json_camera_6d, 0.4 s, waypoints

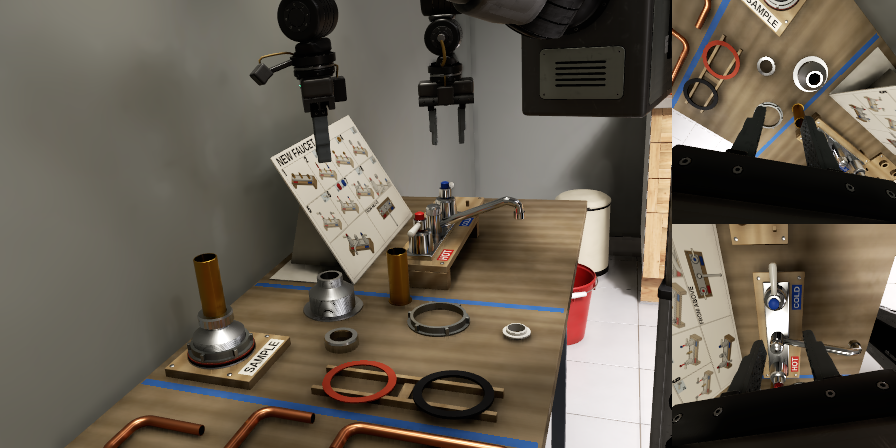R 237 -182 1388, 10 94 33, 98 -3 -20, 44. L -20 -117 1051, 10 94 33, -8 -32 94, 42. Base. Camera 553, -10 -94 -33
{"right": {"position": [0.237, -0.182, 1.388], "rotation": [0.180, -0.338, 0.924, 0.979, -0.031, -0.202], "gripper": 0.044}, "left": {"position": [-0.020, -0.117, 1.051], "rotation": [-0.992, 0.121, -0.039, -0.076, -0.320, 0.944], "gripper": 0.042}, "base": [0.000, 0.000, 0.000]}

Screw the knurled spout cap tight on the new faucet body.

{"right": {"position": [0.239, -0.196, 1.392], "rotation": [0.174, -0.343, 0.923, 0.980, -0.029, -0.195], "gripper": 0.044}, "left": {"position": [-0.021, -0.116, 1.052], "rotation": [-0.991, 0.125, -0.038, -0.077, -0.323, 0.943], "gripper": 0.042}, "base": [0.000, 0.000, -0.001]}
